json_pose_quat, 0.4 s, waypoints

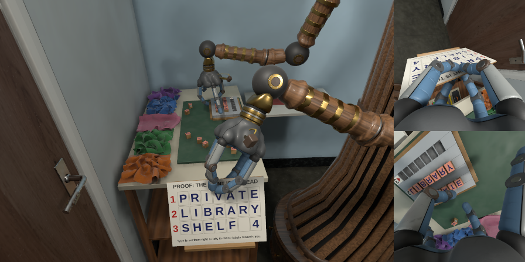R 612 -360 872, -2 -1 -100, 95 32 -2, 28, tips 0 -24 179, 142 0 161, 0 24 179, -141 0 162. L 588 402 1028, 48 43 -76, 58 49 65, 4, tips 0 12 175, 11 0 175, 0 -12 176, -11 -1 176. Base. Camera 575 835 1484, 9 -83 -55, -100 -6 -8
{"right": {"position": [0.612, -0.360, 0.872], "rotation": [0.006, -0.583, -0.812, 0.009], "gripper": 0.028, "thumb": [0.000, -0.024, 0.179], "index": [0.142, 0.000, 0.161], "middle": [0.000, 0.024, 0.179], "ring": [-0.141, 0.000, 0.162]}, "left": {"position": [0.588, 0.402, 1.028], "rotation": [0.135, 0.393, 0.853, 0.317], "gripper": 0.004, "thumb": [0.000, 0.012, 0.175], "index": [0.011, 0.000, 0.175], "middle": [0.000, -0.012, 0.176], "ring": [-0.011, -0.001, 0.176]}, "base": [0.000, 0.000, 0.000]}

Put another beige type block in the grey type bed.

{"right": {"position": [0.749, -0.380, 0.854], "rotation": [0.000, -0.370, -0.929, 0.002], "index": [0.147, 0.000, 0.156], "ring": [-0.145, 0.000, 0.158]}, "left": {"position": [0.587, 0.402, 1.029], "rotation": [0.134, 0.393, 0.852, 0.318], "gripper": 0.000, "thumb": [-0.005, -0.009, 0.160], "index": [-0.024, -0.019, 0.144], "middle": [0.017, 0.026, 0.142], "ring": [0.022, 0.014, 0.148]}}
